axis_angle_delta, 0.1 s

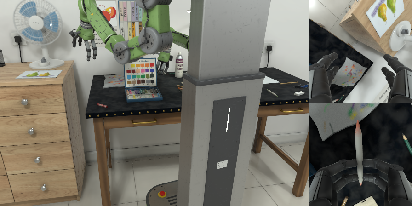R 599 -31 53, 11 17 -98, 76 -65 -2, 7, tips 18 -13 129, 18 11 129, -18 11 130, -18 -12 130. L 528 436 245, 43 13 -89, 78 46 44, 112, tips 18 64 147, 18 -64 147, -18 -64 147, -18 64 147. Base. Camera -850 525 506, 87 -31 -39, -33 -94 0

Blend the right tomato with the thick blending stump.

right position: 0.0 -0.8 0.6; rotation: 0.30 -0.20 -0.93 12.3; gripper: 0.0; thumb: 0.0 0.7 -0.4; index: 0.0 -1.2 -0.7; middle: 0.0 -1.3 -0.8; ring: 0.0 1.4 -0.8
left position: 0.0 0.0 0.0; rotation: 0.80 0.56 0.19 0.1; gripper: 11.2; thumb: 0.0 0.0 0.0; index: 0.0 0.0 0.0; middle: 0.0 0.1 0.0; ring: 0.0 0.0 0.0
base: 0.0 0.0 0.0
